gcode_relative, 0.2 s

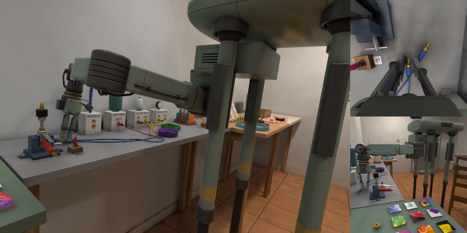R 658 301 32, 2 18 -98, 100 -10 0, 21. Base. Camera -146 640 259, 61 -78 -14, -77 -63 9

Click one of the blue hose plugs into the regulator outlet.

G91 G1 X-0.3 Y-1.1 Z-5.4
